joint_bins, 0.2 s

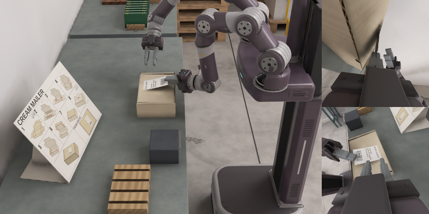R joints 14 45 22 76 -118 -64 43, 537 -129 150, 12 78 -61, 98 -17 -2, 28. L joints -29 42 47 104 -5 -89 98, 455 -50 105, 81 -54 -23, 27 0 96, 0. Torso joints 715. Base. Camera 439 1548 1103, 3 -81 -58, -100 -1 -3

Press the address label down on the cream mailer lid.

111 126 134 134 145 141 123 77 132 114 116 141 118 167 147 1 128 128 128 128
